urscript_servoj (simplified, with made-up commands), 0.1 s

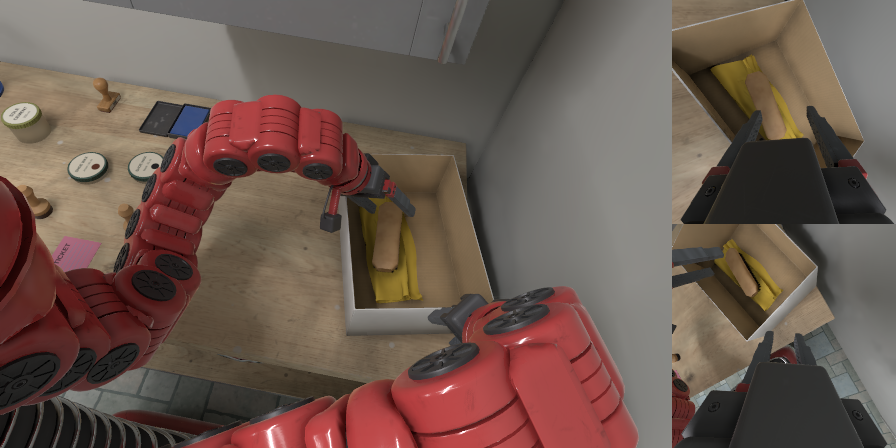R joints -70 35 20 5 12 -38 -17, 542 302 1103, -5 38 -93, 77 -57 -27, 30. L joints 55 15 29 33 85 -36 74, 458 537 1024, 53 26 -81, 84 -25 48, 66. Torso joints 667. Camera 393 101 1599, -3 55 -83, 98 17 7
right: servoj([-1.2165, 0.6140, 0.3564, 0.0872, 0.2010, -0.6567, -0.2954])
right: rq_move(158)
left: servoj([0.9575, 0.2543, 0.5088, 0.5679, 1.4881, -0.6248, 1.2867])
left: rq_move(45)
set_torso([0.667])

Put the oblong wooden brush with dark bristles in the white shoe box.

right: servoj([-1.2141, 0.6165, 0.3547, 0.0843, 0.1956, -0.6553, -0.2968])
left: servoj([1.1355, 0.2694, 0.4701, 0.5790, 1.6959, -0.6051, 1.1281])
